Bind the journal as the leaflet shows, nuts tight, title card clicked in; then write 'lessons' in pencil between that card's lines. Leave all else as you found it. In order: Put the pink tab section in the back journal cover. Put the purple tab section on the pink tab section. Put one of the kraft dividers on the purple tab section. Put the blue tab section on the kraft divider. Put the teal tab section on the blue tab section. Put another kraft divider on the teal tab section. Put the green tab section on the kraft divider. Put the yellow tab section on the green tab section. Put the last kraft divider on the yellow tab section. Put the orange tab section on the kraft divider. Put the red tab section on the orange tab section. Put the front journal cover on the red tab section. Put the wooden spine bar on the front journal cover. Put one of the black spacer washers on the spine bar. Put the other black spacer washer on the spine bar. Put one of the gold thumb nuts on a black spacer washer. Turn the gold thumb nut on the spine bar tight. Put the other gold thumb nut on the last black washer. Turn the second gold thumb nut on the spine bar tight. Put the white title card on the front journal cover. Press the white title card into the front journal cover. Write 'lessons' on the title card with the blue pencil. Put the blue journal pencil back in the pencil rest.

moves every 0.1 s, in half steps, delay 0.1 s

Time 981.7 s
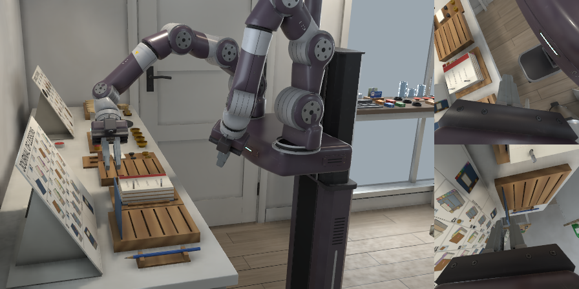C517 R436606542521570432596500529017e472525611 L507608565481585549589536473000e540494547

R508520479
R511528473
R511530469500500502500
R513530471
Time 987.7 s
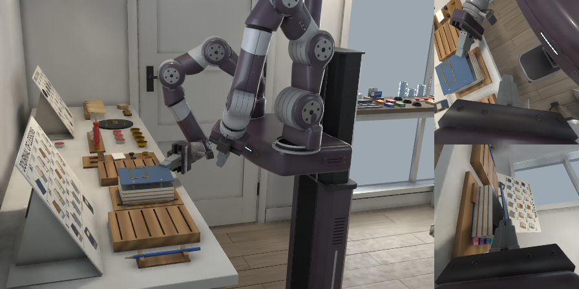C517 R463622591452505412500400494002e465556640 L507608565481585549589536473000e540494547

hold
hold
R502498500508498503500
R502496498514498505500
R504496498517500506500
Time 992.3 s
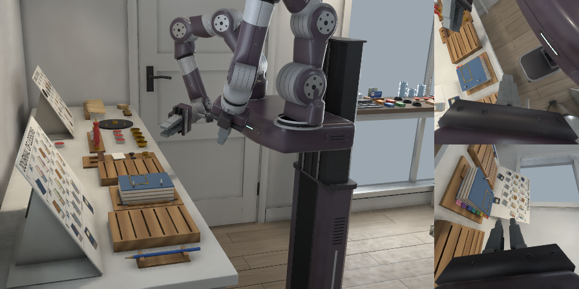C517 R460601615452522415503404473017e474521671 L507591565481585549589536473000e540477547

R415592566549514489500
R396596590558522484500e479486486
R382592612562530480500e476482481
R374576630563540476500e476480477
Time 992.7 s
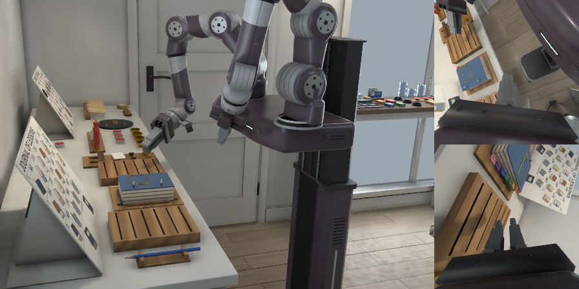C517 R441621631447555435488420441017e471520669 L507591566481585549589536473000e540477547

R369554643559550474500e477480473
R377528642551558471500e477480469
R397508624543560470500e475484469 Le500500500
R419496600535556469500e475492467
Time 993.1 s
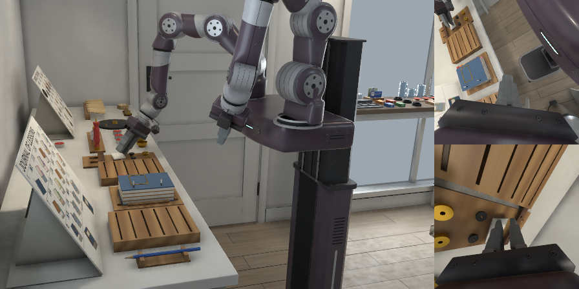C517 R414632661447583482451452427017e465518666 L506591566481585549589536473000e540477547

R440488570526552466500e475498469 Le502500500
R458480540516550463500
R471474511506544464500
R477468490497540468500
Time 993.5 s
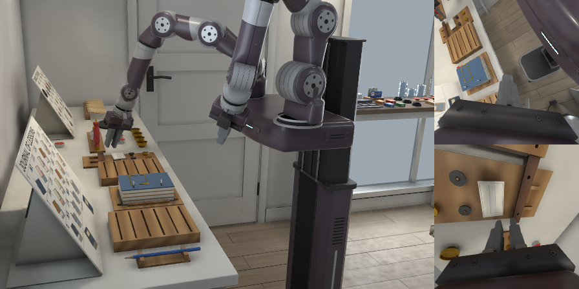C517 R403630674469594511418479447017e459517660 L506591566481585549589536473000e540477547

R489468467491532471500
R497470451487526474500
R501470448484520476500
R501472452484514480500
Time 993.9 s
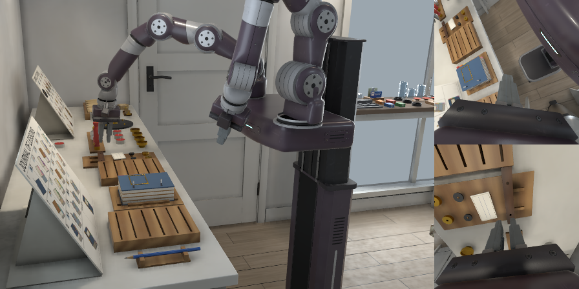C517 R400624666491599508405494468017e456518656 L507591566481585549589536473000e540477547

R502478462487508487500
R505486474493504493500
R503492488496502498500
hold
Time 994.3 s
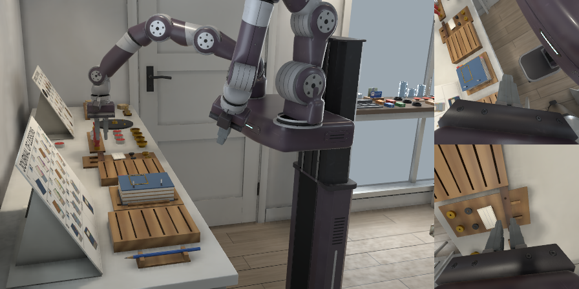C517 R400620659500600501404500474017e455519653 L506591565481585549589536473000e540477547

R502498498
hold
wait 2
R502522500500498500521
R502546500
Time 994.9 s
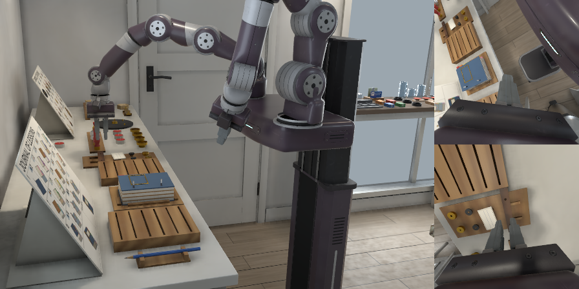C517 R400620659500600500404500474017e455519653 L507591565481585549589536473000e540477547

R502558500
R502554500
R502532498
R504508498
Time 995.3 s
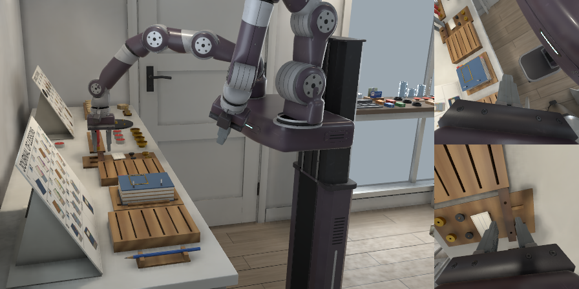C517 R400632659501600500404501473038e452528654 L506591566481585549589536473000e540477547

hold
R502496500500500500500
R502498500
hold
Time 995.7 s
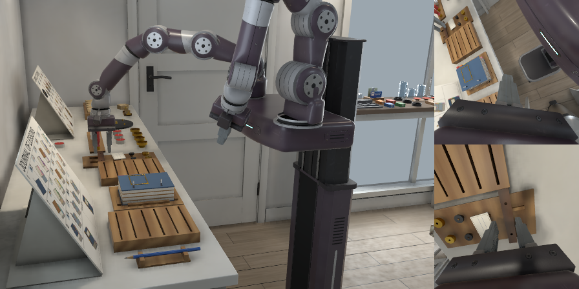C517 R400633659500600500404500473038e452529654 L507591565481585549589536473000e540477547

hold
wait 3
R502500498
R500504498
R498506498
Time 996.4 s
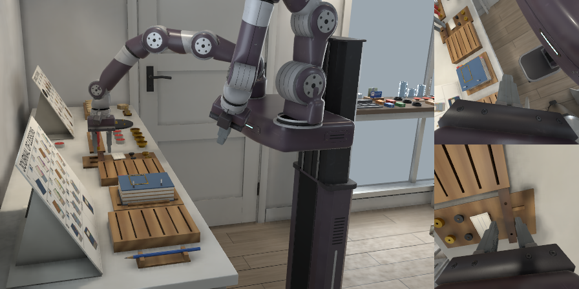C517 R400633659500600500404500473038e452529654 L507591566481585549589536473000e540477547

R498506498
R498508498
R500508498
R500506498
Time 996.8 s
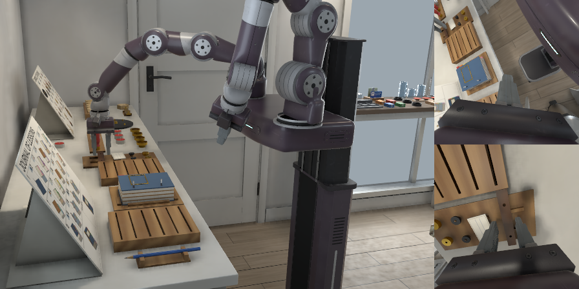C517 R399635659501600500404500473038e452531653 L507591566481585549589536473000e540477547

R500506500
R502506500
R502506500
R502506500
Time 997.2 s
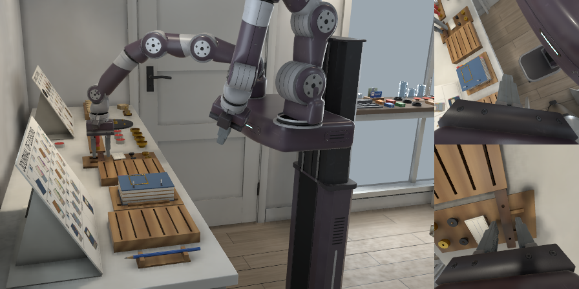C517 R399637659500600500404500473038e451533653 L507591566481585549589536473000e540477547

R502508500
R502504498
R502500498
hold
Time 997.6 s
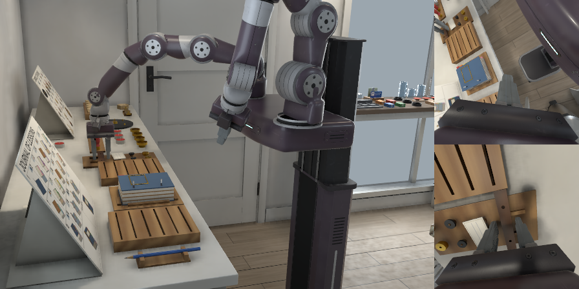C517 R399639659501600500404500473038e451535653 L507591566481585549589536473000e540477547

R502498500
hold
R502498500500500500469
hold
hold
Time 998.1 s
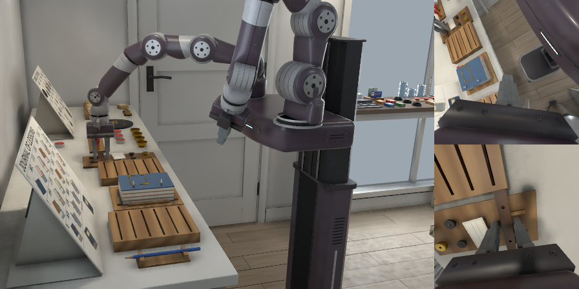C517 R399639659500600500404500473021e451535653 L507591566481585549589536473000e540477547

hold
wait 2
R502486498
R502466498
R509450491500496500500
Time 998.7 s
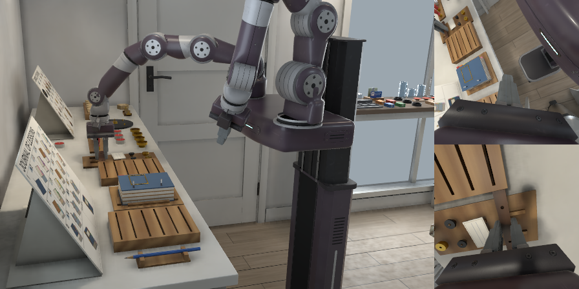C517 R399638659500600500404500473021e451534653 L506591566481585549589536473000e540477547

R521448474500486500500
R533454455500476500500
R544462440500466498500
R554468427500458498500
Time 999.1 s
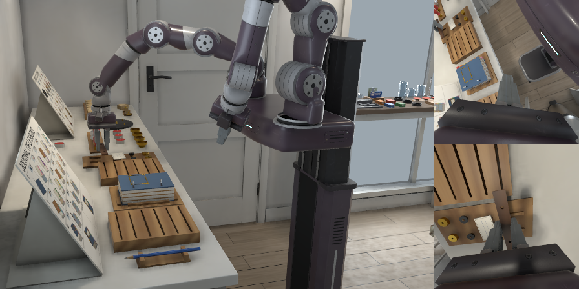C517 R402628654499600500407499464021e454523650 L507591566481585549589536473000e540477547

R561470414500452498500
R566472408500448498500
R568474405498446498500
R568478407498446498500
